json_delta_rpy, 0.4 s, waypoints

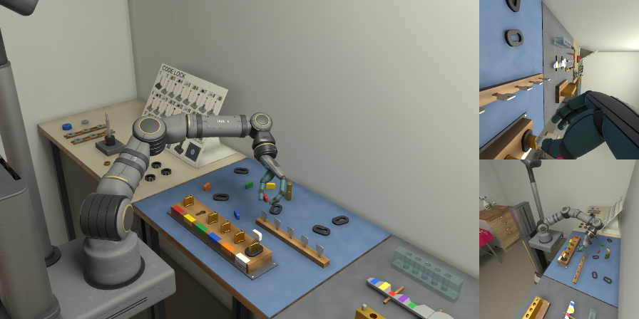R 459 -129 132, -66 -17 -73, 21 -98 5, 25, tips 13 21 104, 18 58 106, 3 58 105. Base. Camera -308 -900 823, 58 67 -47, 76 -65 1

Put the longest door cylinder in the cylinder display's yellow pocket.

{"arm": {"position": {"x": 110.9, "y": 26.2, "z": -16.5}, "rotation": {"roll": 5.1, "pitch": -14.9, "yaw": 15.5}, "grip": 0.32, "thumb": {"thumb_x": -0.5, "thumb_y": 0.7, "thumb_z": 1.0}, "index": {"index_x": -0.1, "index_y": -0.5, "index_z": 0.0}, "middle": {"middle_x": 0.0, "middle_y": 0.7, "middle_z": 0.0}}, "base": {"forward": -0.1, "left": 0.2, "turn_left": 0.0}}
